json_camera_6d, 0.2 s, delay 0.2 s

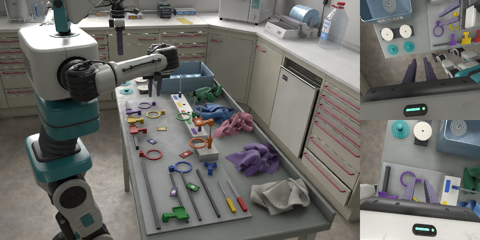R -130 -132 1584, -12 66 74, 96 -11 25, 29. L -297 -341 1576, -3 87 49, 24 48 -84, 24. Base. Camera 738, 3 -87 -49
{"right": {"position": [-0.130, -0.132, 1.584], "rotation": [-0.245, -0.745, 0.621, 0.962, -0.106, 0.252], "gripper": 0.029}, "left": {"position": [-0.297, -0.341, 1.576], "rotation": [0.969, -0.093, 0.227, 0.243, 0.484, -0.841], "gripper": 0.024}, "base": [0.000, 0.000, 0.000]}

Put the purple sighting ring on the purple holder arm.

{"right": {"position": [-0.130, -0.127, 1.587], "rotation": [-0.245, -0.747, 0.618, 0.962, -0.106, 0.253], "gripper": 0.029}, "left": {"position": [-0.297, -0.341, 1.577], "rotation": [0.969, -0.093, 0.227, 0.243, 0.484, -0.841], "gripper": 0.024}, "base": [0.000, 0.000, 0.000]}
